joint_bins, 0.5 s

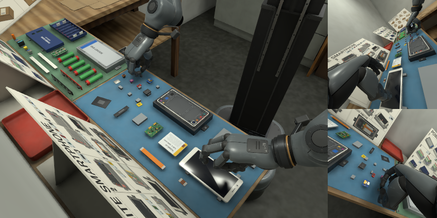R joints -31 66 -26 119 -8 -45 89, 360 -389 17, 0 1 -100, 91 -41 0, 0, tips 17 36 108, 25 54 109, 6 44 72, -13 40 64. L joints 85 30 -123 61 -146 -32 -119, 596 -2 74, 10 -33 -94, -25 91 -34, 60, tips 17 -8 124, 27 -84 125, 6 -85 124, -13 -41 67. Torso joints 753. Camera 934 34 604, -58 -33 -74, -49 87 -1

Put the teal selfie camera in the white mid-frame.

145 128 118 160 137 86 123 0 128 128 128 128 128 128 128 128 128 128 128 128 129 128 128 129 128 128 128 160 128 128 128 128 128 128 128 128 128 128 128 128 127
